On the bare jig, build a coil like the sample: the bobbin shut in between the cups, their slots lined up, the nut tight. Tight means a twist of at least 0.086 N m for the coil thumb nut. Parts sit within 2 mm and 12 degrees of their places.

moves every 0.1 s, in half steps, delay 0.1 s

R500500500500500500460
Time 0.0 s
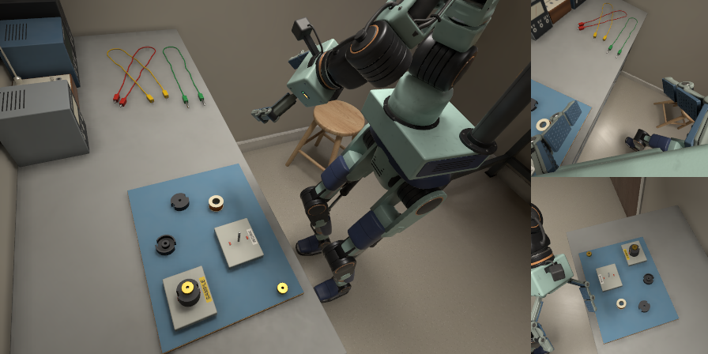C549 R518597398459567561550460577138e595494401

R496510490497496497460
R490524477492490494460
R482540460488482490460
R474552442482474486460
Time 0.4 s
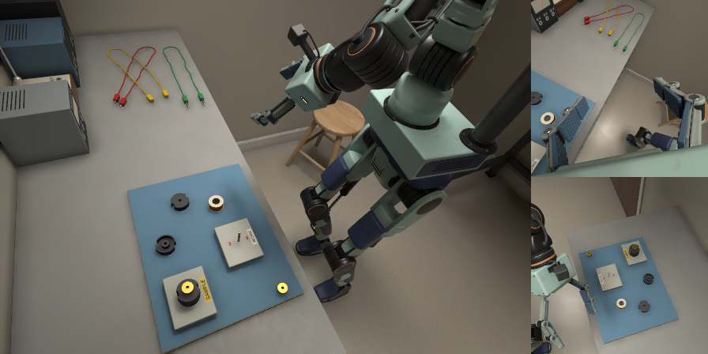C549 R516602393458572554542462583102e594494400

R468560429478468482460
R461560422477464481468
R456552413475460482500
R452538406474458486500
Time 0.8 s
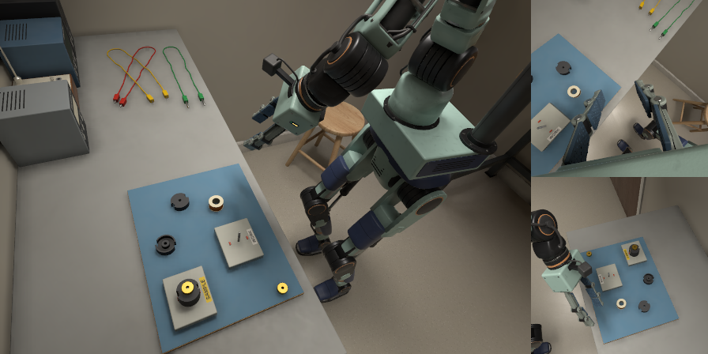C549 R506616373457586527510475596056e587497397

R449522406473456492500
R443510408472456499500
R436506409473456506500
R430506412474458513500
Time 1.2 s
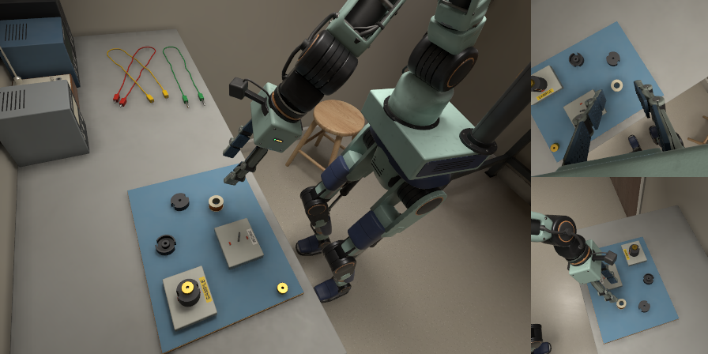C549 R495618355454589500481491598056e579500398

R425516417476460519500
R424530429479462525500
R432544440482466525500
R448552452486474521500e494550392
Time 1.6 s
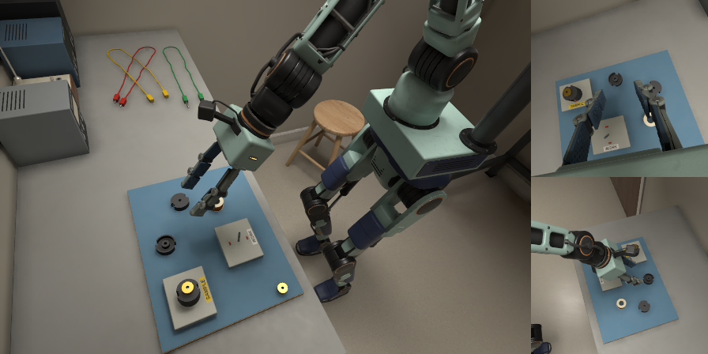C549 R480625339446579473455500590056e570507389

R455550463488482519500e497558389
R455554471491488517500
R463564480495490513500
R477560486
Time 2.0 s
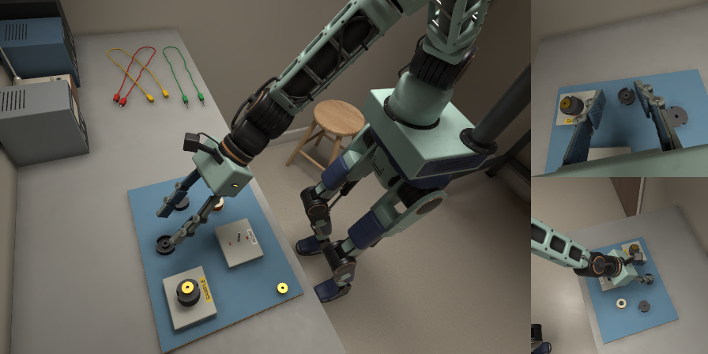C549 R470639332441571461445500584056e566520370

R486544491
R493524495
R499510499499500501500
R501500501
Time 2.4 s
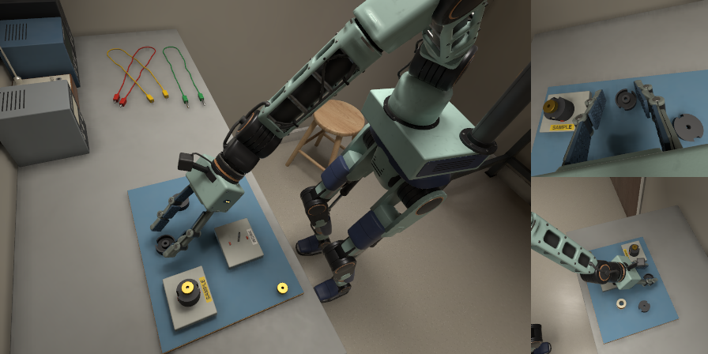C549 R469644331441570461445500583056e564526365

hold
hold
hold
R496516504
R492532510500502500500
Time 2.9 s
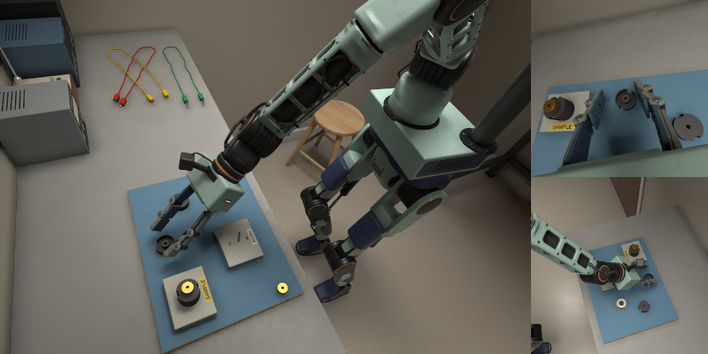C549 R469644331440570461445500584056e564527365

R494534508
R499524501
R501512499
hold
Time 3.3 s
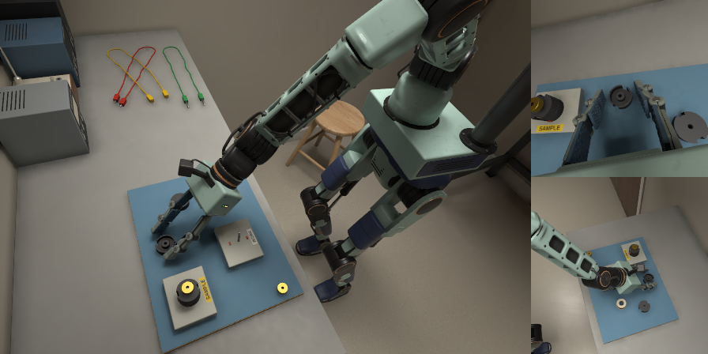C549 R468650333440570461446500584056e562532362

hold
hold
R500500500500500500481
hold
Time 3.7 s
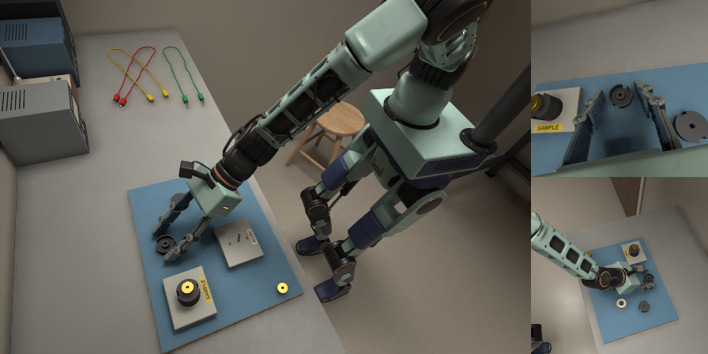C549 R468650333440570461446500584055e563532362

hold
hold
hold
hold
R500488500500500500491
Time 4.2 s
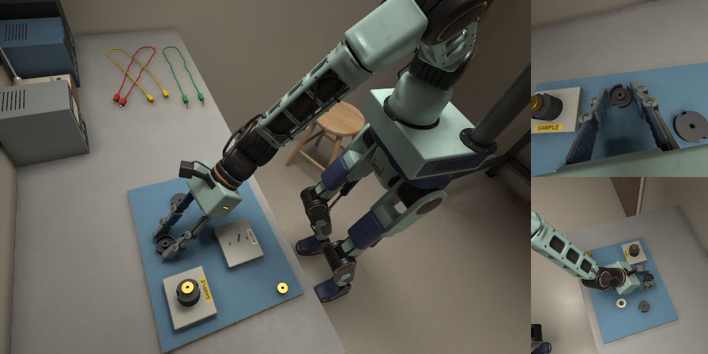C549 R468650333440570461446500584042e563532362

R500466500
R515450502500494500500
R542448505500486500500
R566456507500478500500
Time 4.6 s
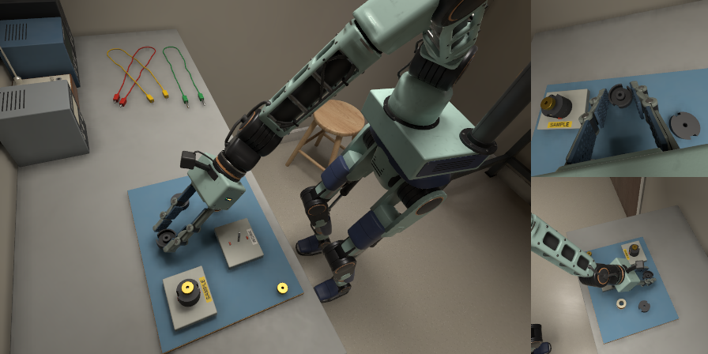C549 R472641333442570458442500581042e566523367

R582470507500470500500
R589480508499468499500
R592484508499468499500
R586486508500470500500
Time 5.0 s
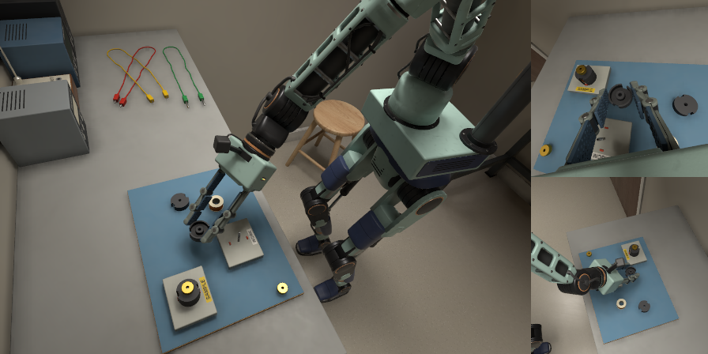C549 R491636335452570446425500567042e572513374

R578488508500472500500
R562494506501478499500
R542504505500484497500
R523510501499490499500
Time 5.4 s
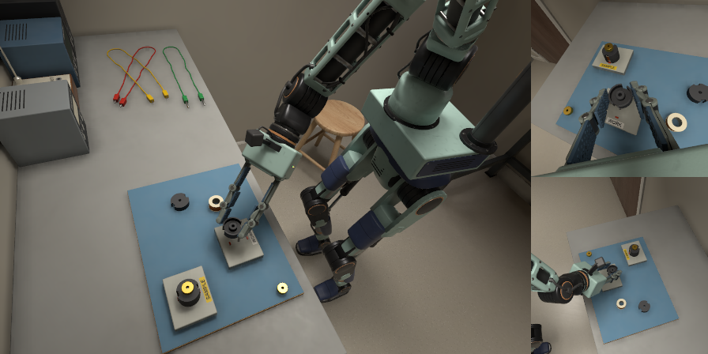C549 R505634337462570439415500553042e575509378

R508506500500496500500
R503502500
hold
hold
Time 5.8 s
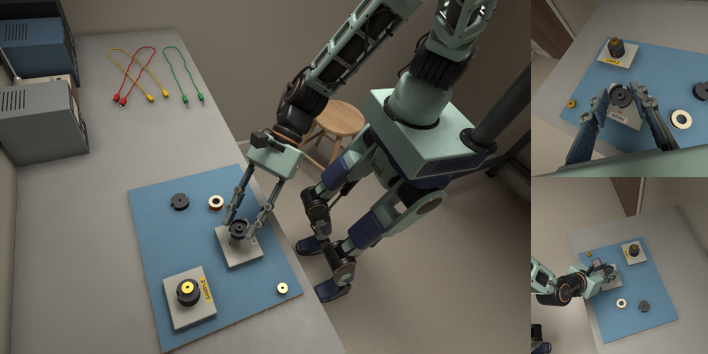C549 R506635337463570439415500552042e574510378

hold
R500504500
R503510500499500499500
R503512500
R500514500
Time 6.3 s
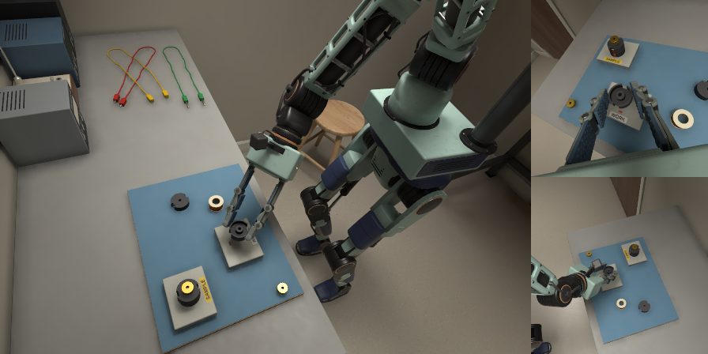C549 R506637337463570438415501552042e573511377

R500520500
R500528500
R501532499
R500530500
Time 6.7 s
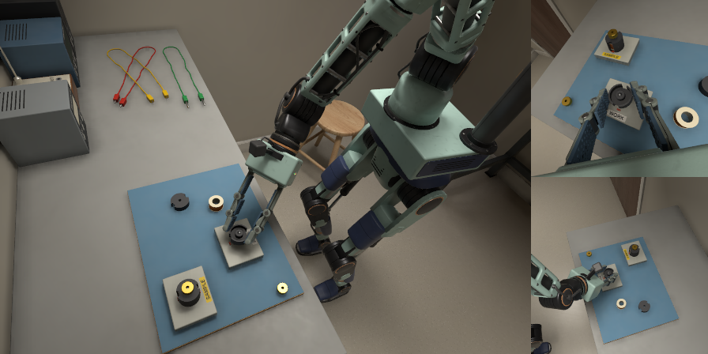C549 R506643337463570438415501552042e570515373

R500524500
R500516500
hold
hold
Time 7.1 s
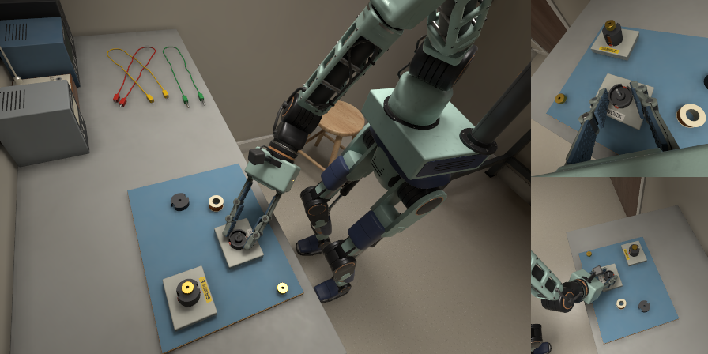C549 R506646337463570438415500552042e568518371

hold
R501504499501500499510
hold
R500502500
hold
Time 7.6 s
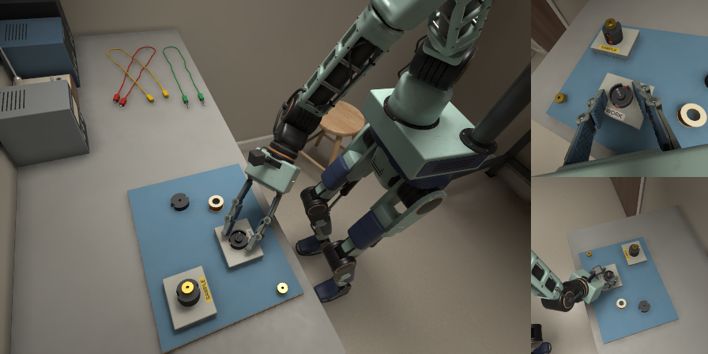C549 R506646337463570439415501552052e568518371

R499486501
R497464503500502500500
R489456521500506500500
R472462547501510499500
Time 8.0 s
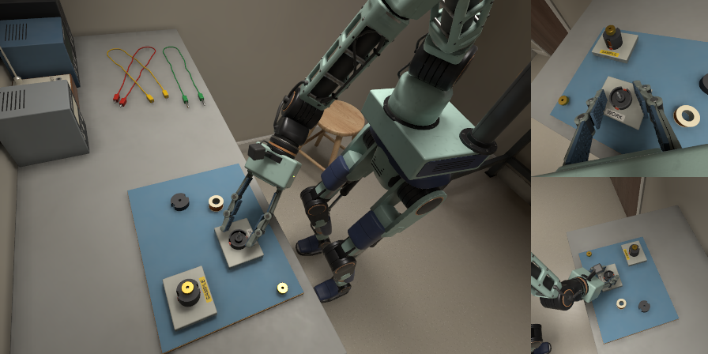C549 R505640338462570440416501554052e571513375

R459478570503514497500
R451490580503516497500
R452506578503516497500
R459520570503516497500
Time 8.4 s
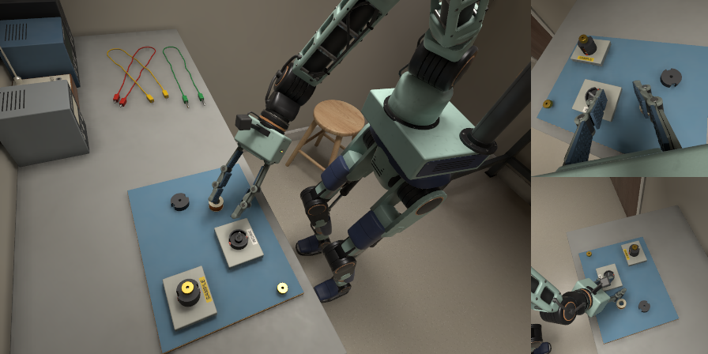C549 R495638355457572446423501563052e568511382

R472530550503512497500
R488534522
R497528506
hold
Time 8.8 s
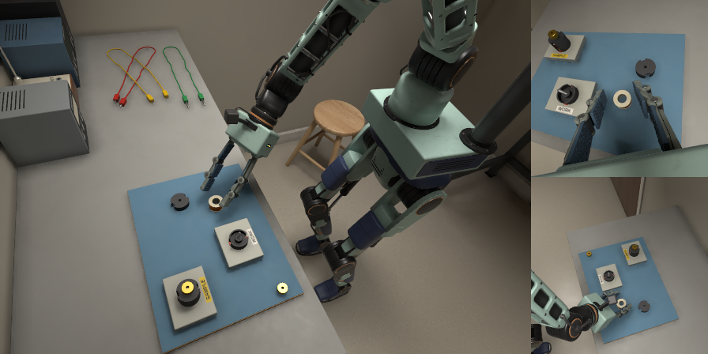C549 R492644361455573449426501567052e562516381

hold
hold
hold
R500508497500502500500
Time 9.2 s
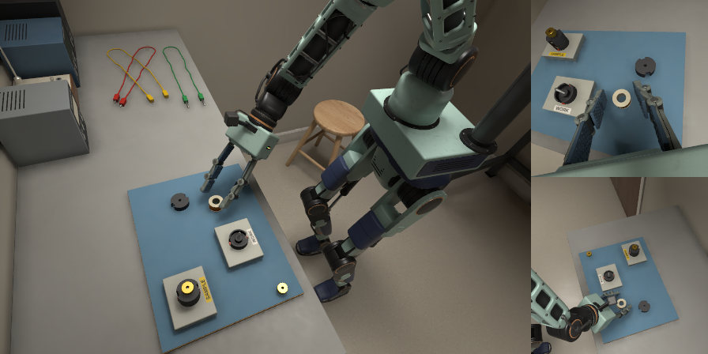C549 R492644361455573449426501567052e562516381

R500516497
R500520497
R500514500
R500506500
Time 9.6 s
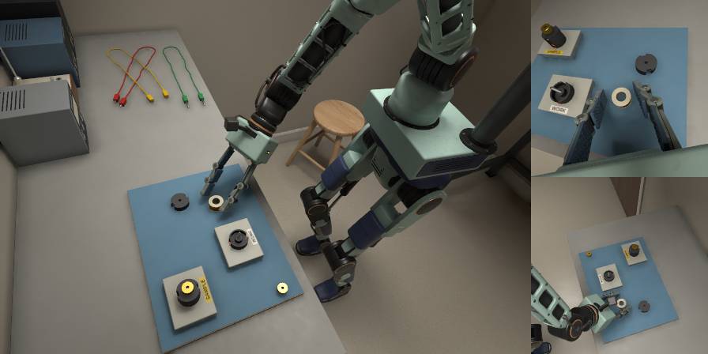C549 R492648361454573449427501568052e560519379

hold
hold
R500502500501500501478
hold
hold
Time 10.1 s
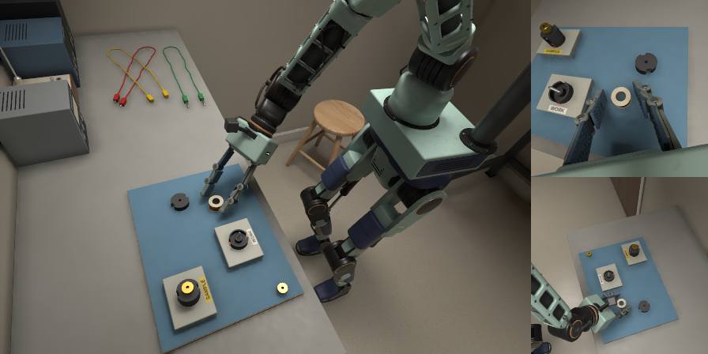C549 R492648361454573450426500568040e560519378

hold
hold
hold
R500496500500500500492
R501476499
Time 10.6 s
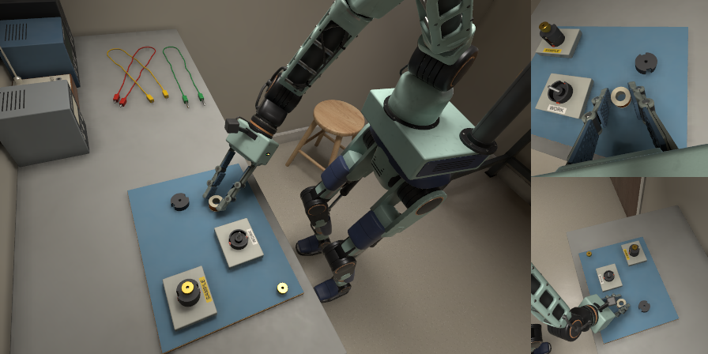C549 R492647361454573450427500568034e560519378

R503454494
R514442477
R526440454
R537456437
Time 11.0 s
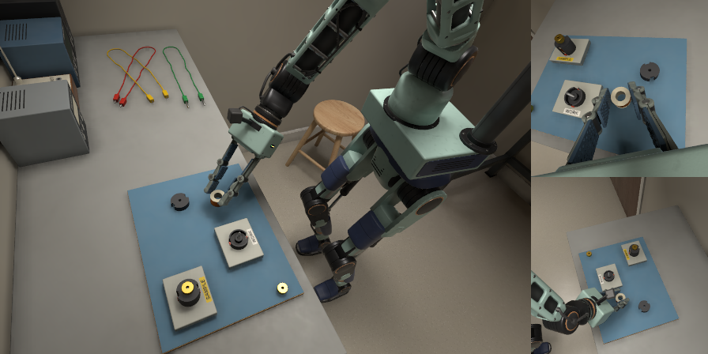C549 R495637356454573450427500568034e570510382

R543474426
R543486426
R539490432
R529498449
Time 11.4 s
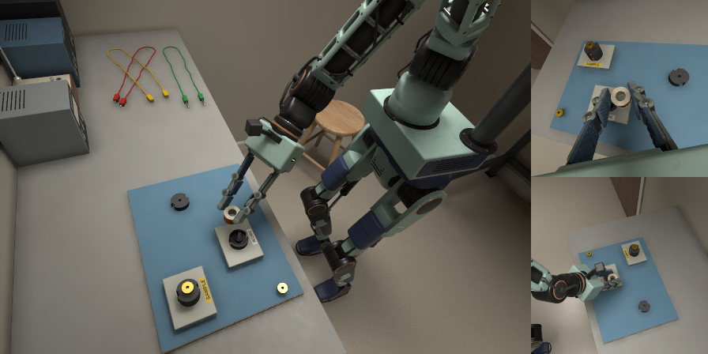C549 R504633340454573450427500568034e580506380

R519506467
R508506485497500500500
hold
hold
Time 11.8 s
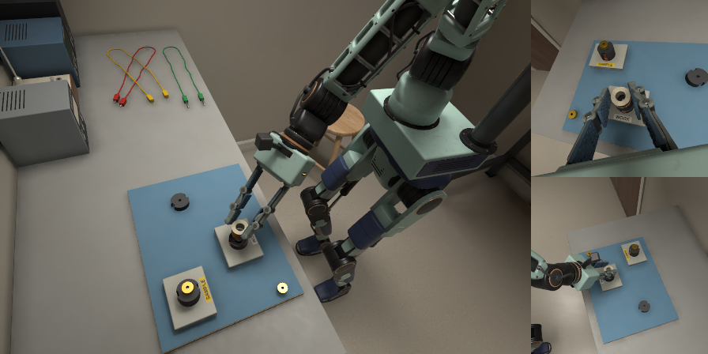C549 R506633336454573449427501568034e582507377

hold
hold
R501512501501500499500
R501524501
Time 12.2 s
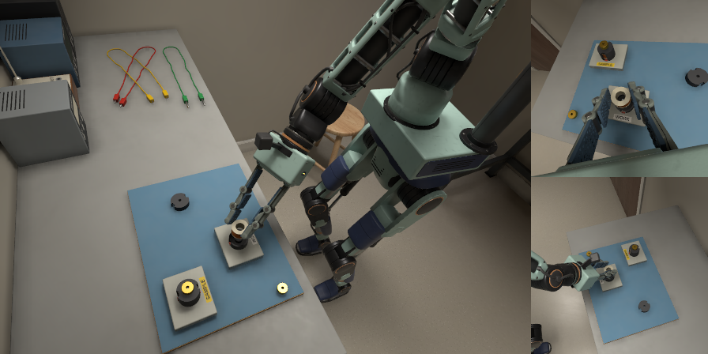C549 R506634336454573450427501568034e581507377

R500528500
R500526500
R500522500
R500518500
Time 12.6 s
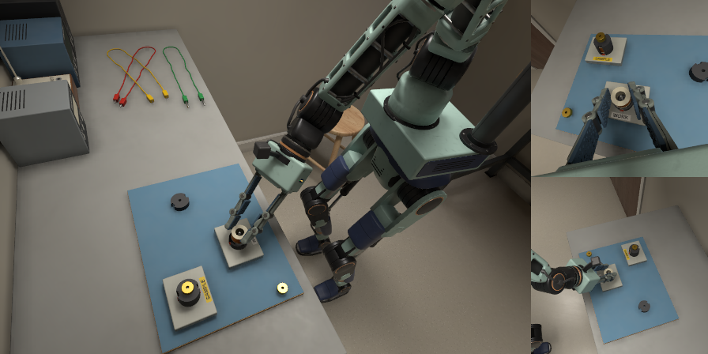C549 R506641336454573450427501568034e579511372

R500514500
R501512501
R501508501
hold
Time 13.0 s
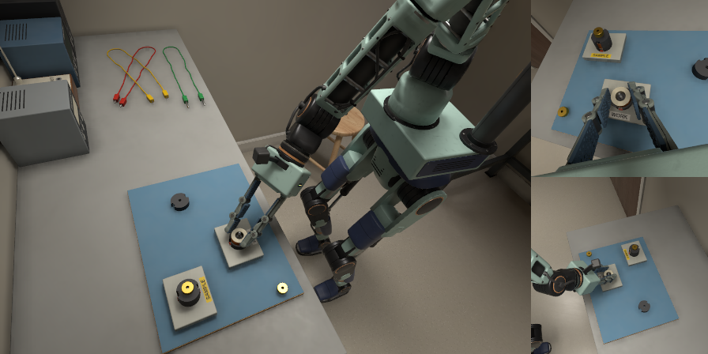C549 R506643336454573450427501568034e578513370

hold
R500500500500500500522
hold
hold
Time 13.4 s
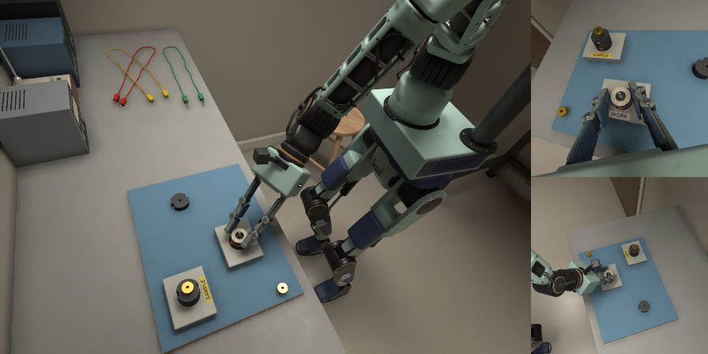C549 R506643336454573450427501568047e578513370

hold
hold
hold
R497488503
R490464507500498500500
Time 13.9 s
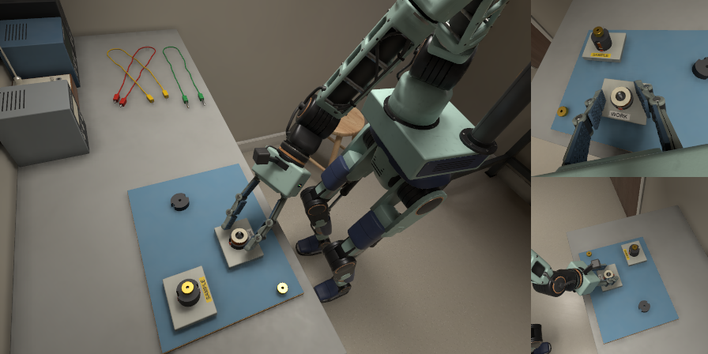C549 R506642336454573450427501568056e578513371

R471456521500494500500
R443470538499490501500
R424488553499486501500
R417502557499484501500
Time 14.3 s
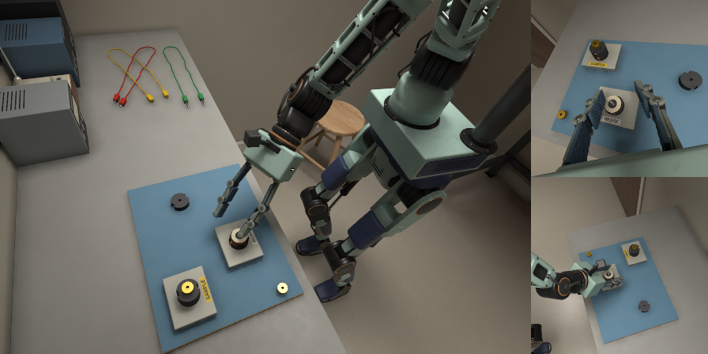C549 R495635344457573446422501563056e571510380

R415508561499486501500
R417510560499486501500
R424516556499486501500
R434528549499488501500
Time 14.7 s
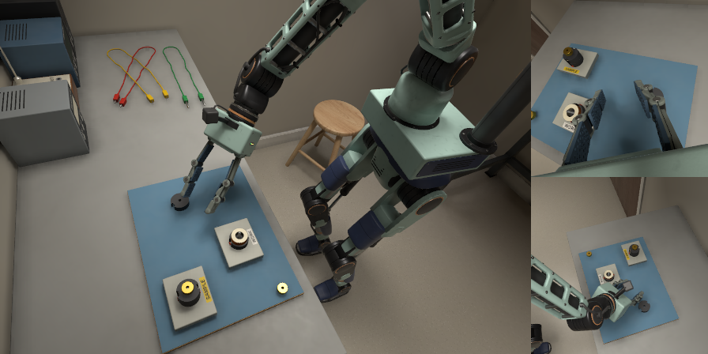C549 R477638356464572441415501553056e556519386

R450538535499492501500
R474540519500496503500
R491528505
R499512499
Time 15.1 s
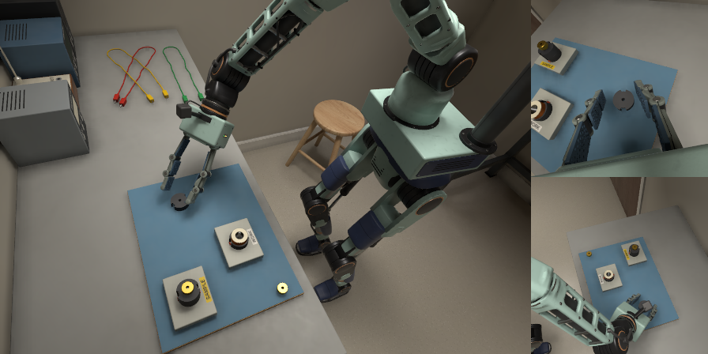C549 R470645362466572439413501549056e547527388

hold
hold
hold
R501510499
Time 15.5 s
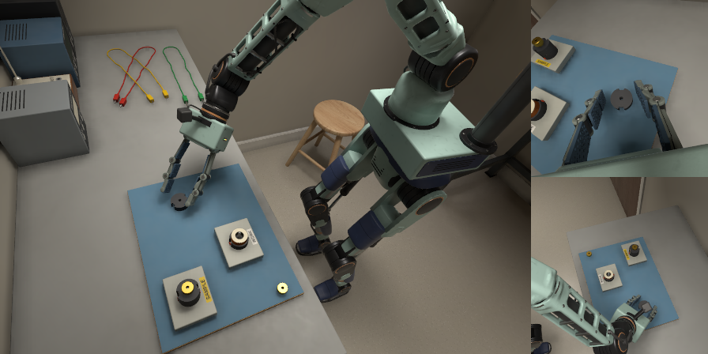C549 R470646361466572439413500550056e547528388

R503520500499502499500e492516491
R501522501
R500516500
R500508500
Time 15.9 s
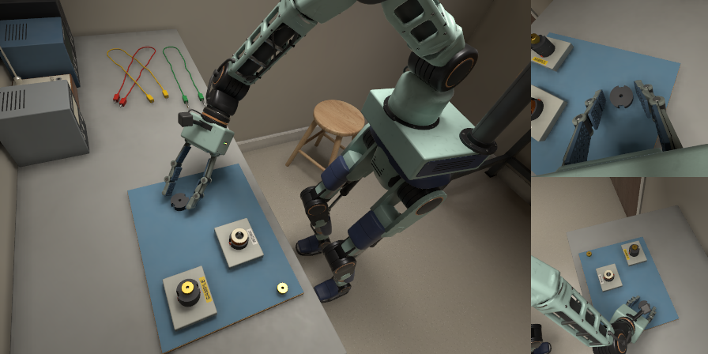C549 R471650361465571439414501550056e545530386

R500504500
hold
hold
hold
R500500500501500499480
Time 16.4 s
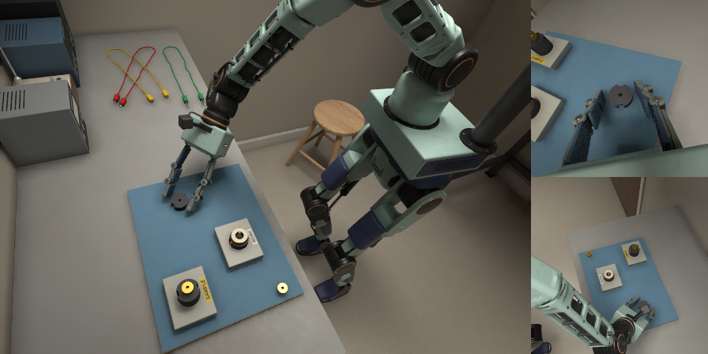C549 R471650361465571439414501550056e545531386

hold
hold
hold
hold
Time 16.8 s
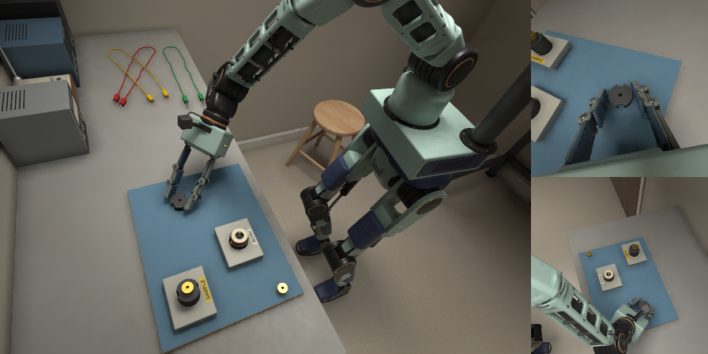C549 R471650361466572440414501550042e545531386

hold
R501486499
R506464495500502500492
R523448484500506500500
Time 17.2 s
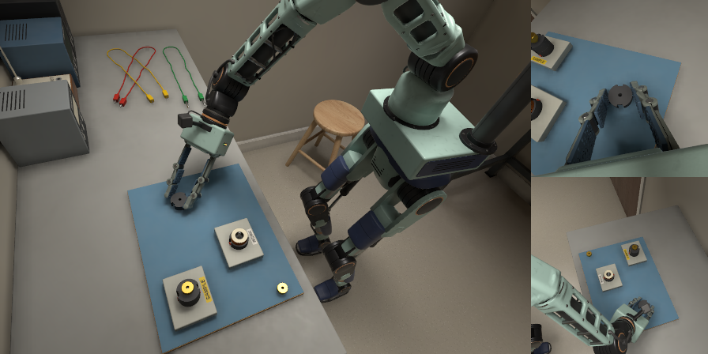C549 R472645360465572440414501552042e547528386

R545446470500514500500
R564458455500522500500
R576472444500524500500
R581482443500526500500
